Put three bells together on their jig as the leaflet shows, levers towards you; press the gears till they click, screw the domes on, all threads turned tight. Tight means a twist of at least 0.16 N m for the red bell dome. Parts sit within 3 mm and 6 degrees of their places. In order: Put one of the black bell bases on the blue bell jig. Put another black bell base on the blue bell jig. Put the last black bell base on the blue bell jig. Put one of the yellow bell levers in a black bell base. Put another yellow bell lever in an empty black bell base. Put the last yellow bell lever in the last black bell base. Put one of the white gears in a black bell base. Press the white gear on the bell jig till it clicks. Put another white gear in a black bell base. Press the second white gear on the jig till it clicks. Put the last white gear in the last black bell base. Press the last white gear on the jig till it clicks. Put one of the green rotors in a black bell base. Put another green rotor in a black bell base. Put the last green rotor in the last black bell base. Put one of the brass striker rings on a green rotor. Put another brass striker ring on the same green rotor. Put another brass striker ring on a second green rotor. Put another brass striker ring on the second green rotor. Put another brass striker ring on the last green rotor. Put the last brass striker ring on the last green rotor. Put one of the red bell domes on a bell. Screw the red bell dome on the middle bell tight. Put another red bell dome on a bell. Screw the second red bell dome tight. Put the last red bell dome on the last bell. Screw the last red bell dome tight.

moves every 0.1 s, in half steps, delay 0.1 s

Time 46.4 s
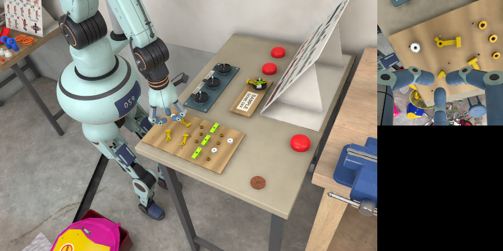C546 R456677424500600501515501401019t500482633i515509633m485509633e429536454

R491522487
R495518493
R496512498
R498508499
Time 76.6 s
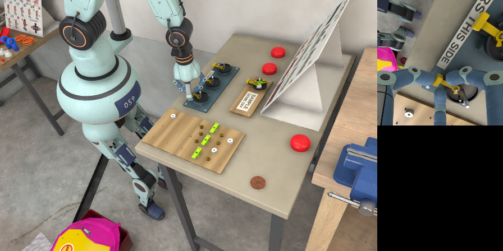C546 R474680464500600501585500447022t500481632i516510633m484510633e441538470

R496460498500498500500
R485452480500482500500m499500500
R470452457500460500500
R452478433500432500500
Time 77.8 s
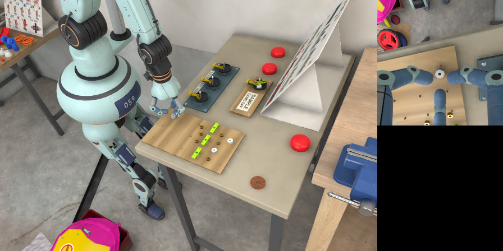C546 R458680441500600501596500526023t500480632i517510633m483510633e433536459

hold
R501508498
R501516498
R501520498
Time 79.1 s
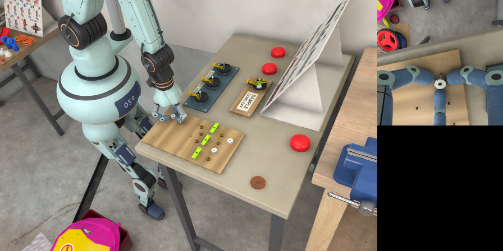C546 R458688440500600500596500526023t500480632i517510632m483510632e438541455

Rt500505500i496498500m504498500
hold
Ri496498500
Rt500504500i496498500m504498500
Ri496498500
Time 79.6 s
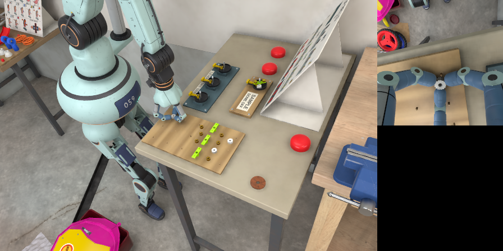C546 R458687440500600500596500526013t500486633i512507633m487508633e438541455

Rt500499500i499499500m501500500
Rt500501498i497498497m503498497
Ri496498497m504498497
Rt500503498i495497497m504497497
R500500500i496498498m504498498
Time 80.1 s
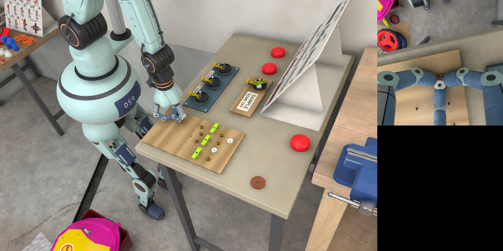C546 R458688440500600500596500526012t500486632i512507632m487507632e439541455

hold
hold
R500494500
R500484500
R503472504500502500500
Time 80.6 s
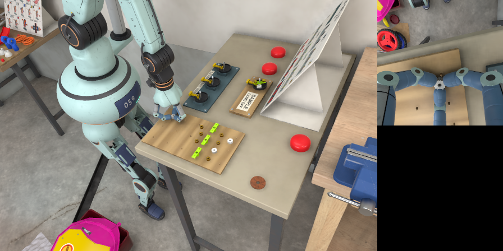C546 R458686440500600500596500526012t500486632i512507632m487507632e437540456

R508462511500506500500
R526452530500516500500
R545446548500528500500
R560444564500540500500
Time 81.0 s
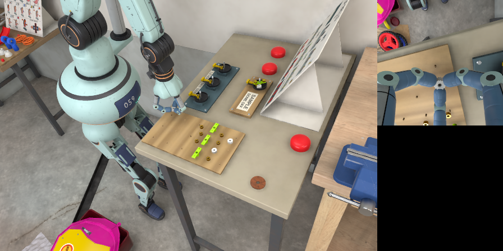C546 R462677445500600500598500517012t500486632i512507632m487507632e432534465

R572444577502548501500
R577462584502552501500
R583480591502554501500
R586494593501554498500
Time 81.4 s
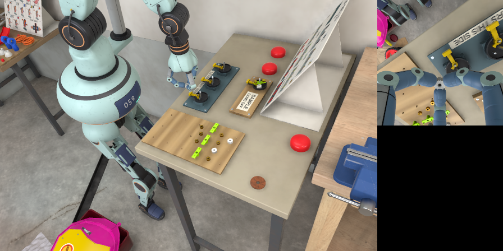C546 R478667462500600500598500481012t500486632i512507632m487507632e432532474

R586502593501554498500
R585508592503554499500
R582514588503550499500
R570522576503540499500
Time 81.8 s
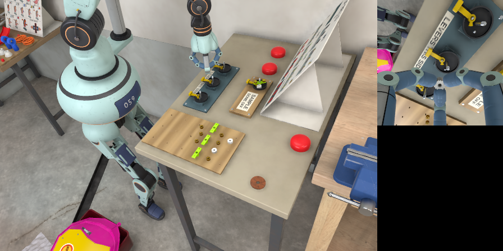C546 R496668483500600500583500444012t500486632i512507632m487507632e443537482

R554528559501528498500
R532528535501514498500
R513526515
R505516504503502499500
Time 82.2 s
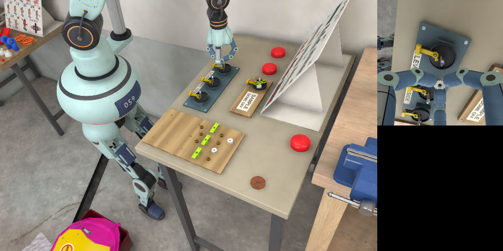C546 R505673494500600500572500430012t500486632i512507632m487507632e451543486

hold
R500500500501500498500
R498500499
hold
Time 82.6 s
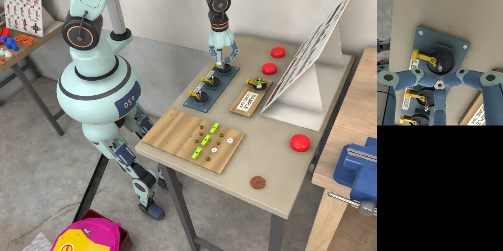C546 R506675494501600501571500430012t500486632i512507632m487507632e452543486

R501502498
R500504500
R500508500
R500510500
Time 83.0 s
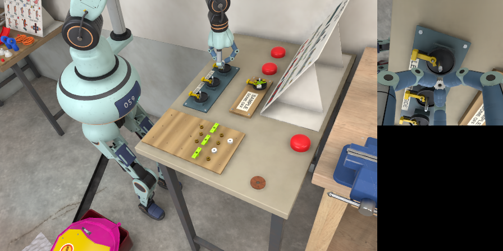C546 R506676494500600501571500430012t500486632i512507632m487507632e452544485

R502512501499500502500i497497498m504498498
R502512501
R500512500
R500512500
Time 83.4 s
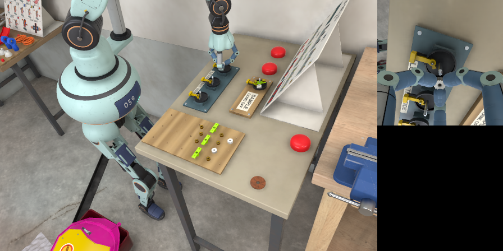C546 R506678494500600501571501430012t500486632i512506632m488507632e454545486

R500512500
R500510500
R500510500
R500512500
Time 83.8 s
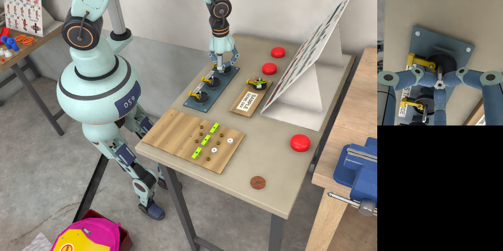C546 R506681494500600501571501430012t500486632i512506632m488507632e456547486

R500510500
R500506500
hold
hold
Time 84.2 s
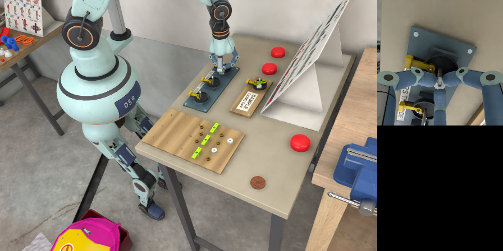C546 R506682494500600501571501430012t500486632i512506632m488507632e456548486

hold
Rt500503499i495498497m503497498
Rt500501500i498499499m501499500
Rt500500499i500499500m501500500
Rt500498500i502501500m499502500
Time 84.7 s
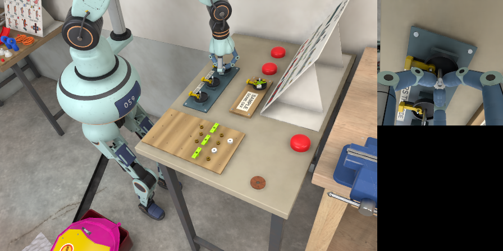C546 R506682494500600501571501430013t500485632i512506632m487507632e456548486

Rt500497500i503501500m498502500
Rt500498500
Ri502501500m499500500
R500498500i501501500m499500500
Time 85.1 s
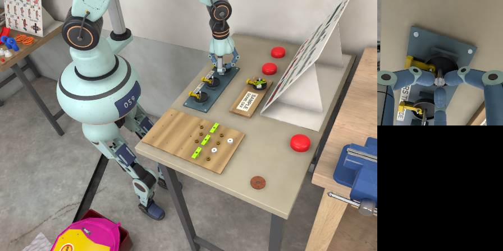C546 R506682494500600501571501430018t500483632i515507632m485509632e456548486

R500496500t500499500i501502500
R500492500m499501500
R500492500
R500494500
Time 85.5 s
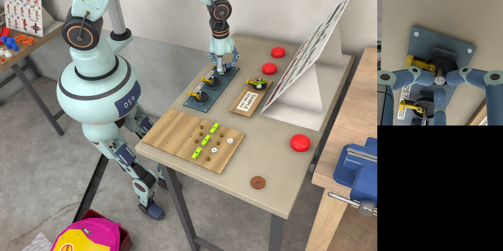C546 R506681494500600501571501430020t500482632i516509632m484509632e456547486

R500496500
hold
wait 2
Rt500505500i496498500m504498500
hold
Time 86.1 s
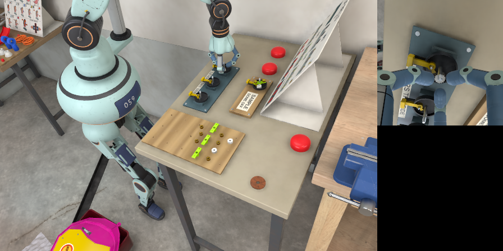C546 R506680494500600501571501430021t500482632i516509632m484509632e455547486

Ri496498500m504498500
Rt500500499i499499499m501499499
Rt500504498i493496496m507496496
Rt500501499i497498498m503498498
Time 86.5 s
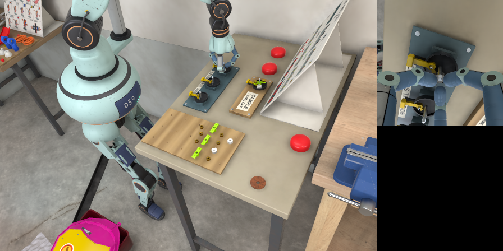C546 R506680494500600501571501430007t500488631i510506630m491506630e455547486

Rt500505497i492496495m508495495
Rt500498502i502501502m498501502
R500502500t500502500i498499499m502499499
Rt500497503i503502503m497502503
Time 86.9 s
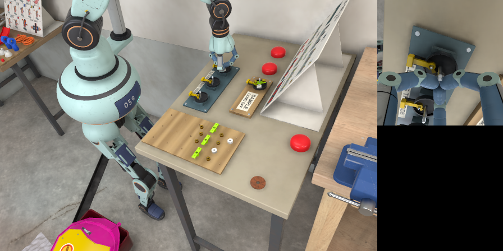C546 R506680494500600501571501430004t500489631i508505630m492504630e455547486

R500504500t500500501
R500506500
R500508500
R500508500
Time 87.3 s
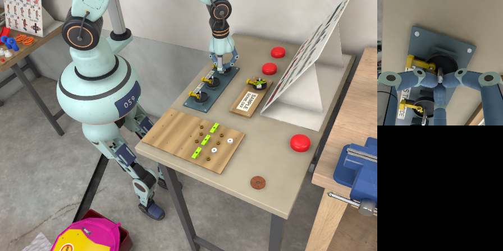C546 R506682494500600501571501430007t500488632i510506632m490505632e456547486

R500508500
R500510500t500500501i500500501
R500512500t500499501
R500514500t500499502m499501502
R500516500
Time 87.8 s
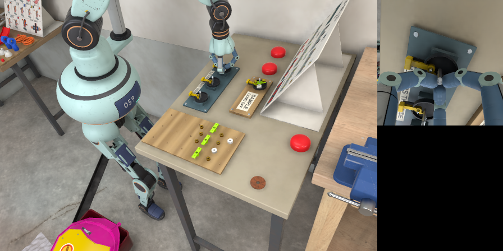C546 R506682494500600501571501430006t500489631i510506631m490505631e457548486

Rt500500501i499499500m501500500
Rt500502499i497498498m504498498
Rt500503499i495497498m505498498
Rt500503499i495497498m505497498
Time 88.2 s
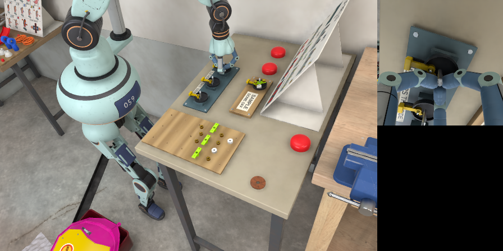C546 R506683494500600501571501430002t500490630i507504630m493504629e457548486

R500504500t500501500i497498499m503499499
R498492499t500496502i503502501m497502501
R498480499t500491502i508505502m492505502
R500472500t500490503i510506503m490506503
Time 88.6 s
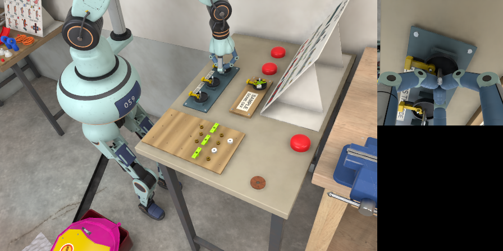C546 R506681494500600501571501430008t500487631i510506630m490505630e455547486

R500470500t500493501
R499466497500502500500
R500464478500504500500
R500464445500508500500
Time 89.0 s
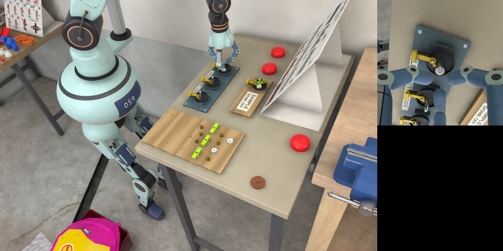C546 R506673492500600501570501429024t500480632i517510633m483509633e451543485

R500472413500516500500
R497482392499522502500
R496492378497526501500
R496500374498526499500
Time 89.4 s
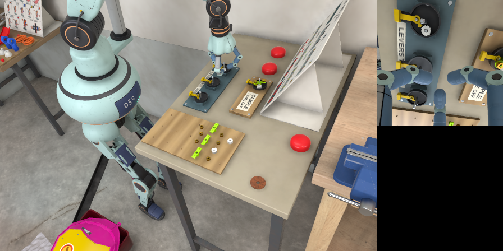C546 R505669466500600501556501417024t500480632i517510633m483510633e447541475

R497506377500526500500
R499510373499528502500
R498514375497528501500
R497516377498526499500
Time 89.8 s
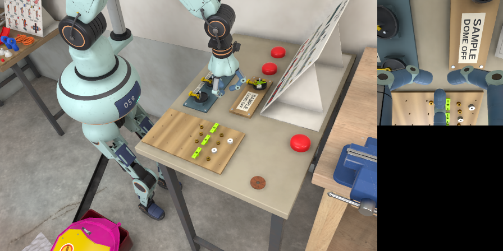C546 R505671438500600501538501408024t500480632i517510633m483510633e448545463

R498518379498526499500
R498520379497526501500
R498524388497522501500
R499528411498516499500
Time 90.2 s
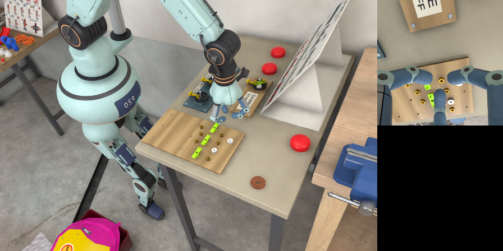C546 R504675415500600501523501403024t500480632i517510633m483510633e451553450

R499528437498510499500
R500526467
R502518487498502499500
hold
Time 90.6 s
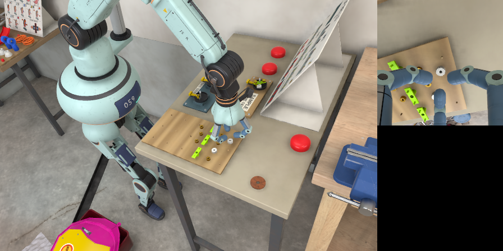C546 R504680406500600501518501402024t500480632i517510633m483510633e452559444

hold
hold
R499508502
R499516502
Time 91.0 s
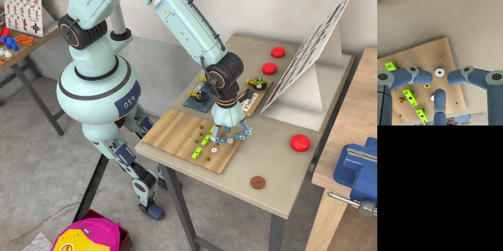C546 R504681406500600501518500402024t500480632i517510633m483510633e453559444

R499520502
R499522502
R500522500
R500518500
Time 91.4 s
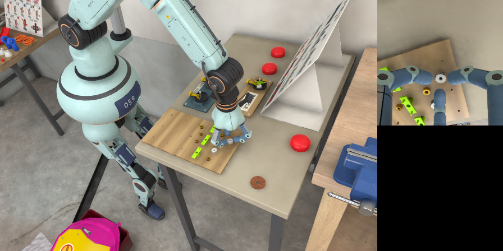C546 R504686406500600501518500402024t500480632i517510633m483510633e454561443

R500512500
R500508500
R500504500
R500502500
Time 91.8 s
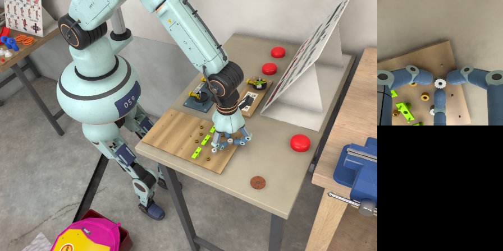C546 R504688406500600500518500402024t500480632i517510633m483510633e455563442

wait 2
Rt500505500i496497500m505498500
hold
Rt500505500i496498500
Rt500504500i496498500m504497500
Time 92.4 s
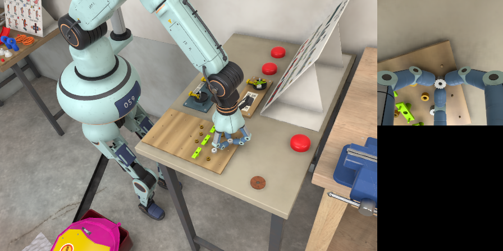C546 R504688406500600500518500402015t500485632i514508633m487508633e455563442

Rt500504500i496498500m504497500
Rt500500499i498499499m502499499
Rt500501497i496498496m504498496
R500504500500498500500
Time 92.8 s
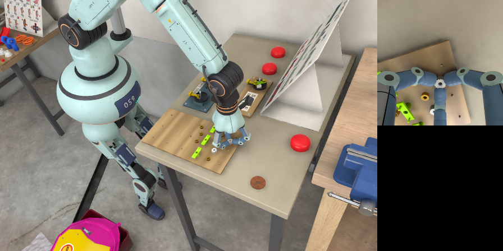C546 R504688406500600500518500402013t500485632i512507632m488507633e455563443

Ri496498497
Rt500502499m503499498
Rt500502500i497498499
hold
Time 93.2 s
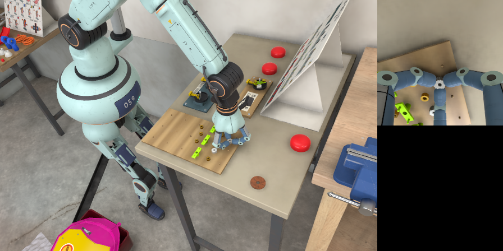C546 R504688406500600500518500402012t500485631i512507631m488507631e455563442

hold
R500494500
R500486500
R501474503
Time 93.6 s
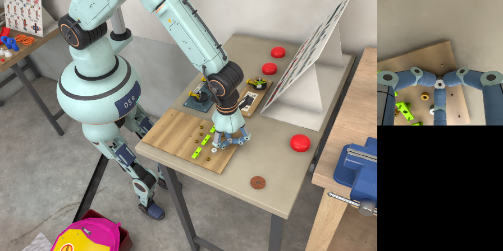C546 R504686406500600500519500402013t500485632i512507632m488507631e454562443

R499464511499498502500
R494454535499492502500
R491452560500486500500
R487456587500478500500
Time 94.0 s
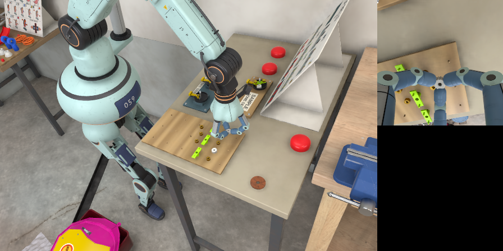C546 R503676416500600500526500403013t500485632i512507632m488507631e451554449

R485466606502470501500
R484476617502468501500
R482482620502468501500
R481486617502468501500
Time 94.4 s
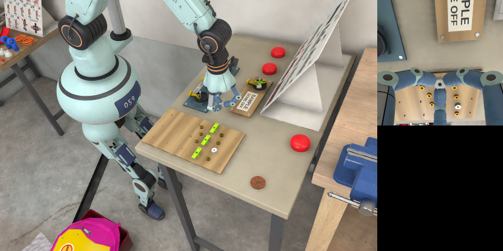C546 R500671438500600500546500411013t500485632i512507632m488507631e446543462

R483490618502468501500
R484496617502470501500t500502498m502498499
R483500614502470501500
R486512593502476501500
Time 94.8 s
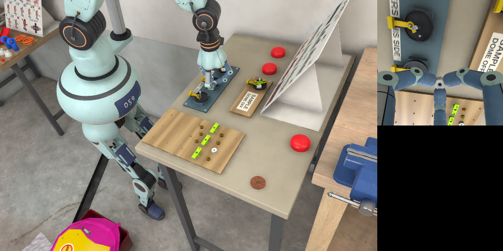C546 R496670464500600499566499425013t500485631i512507632m488507632e443538473

R490522571502484501500
R496526540
R498522517
R498514504
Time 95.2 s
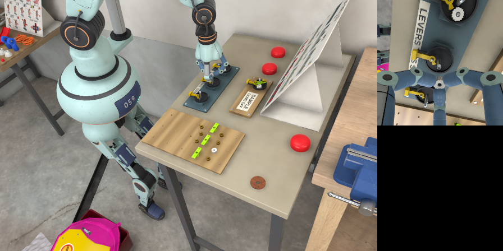C546 R494675474500600500571500429013t500485631i512507632m488506632e445539477

hold
hold
R500500500
hold
R500504500t500502499i497497497m503499498
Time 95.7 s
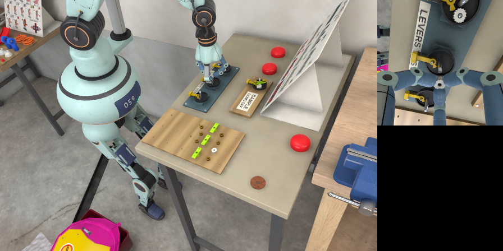C546 R494675474500600500571500429013t500485631i512507632m488506632e446540477

R501510498
R501512498
R501510498501500498500
R500510500
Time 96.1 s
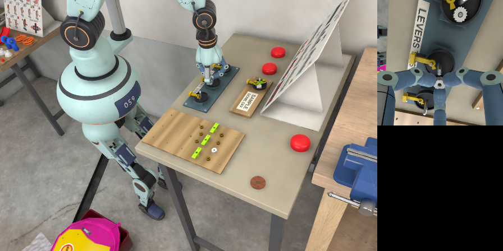C546 R494677474500600500571500429012t500485631i512506631m488507632e447541476

R500510500
R500510500
R500510500
R500512500
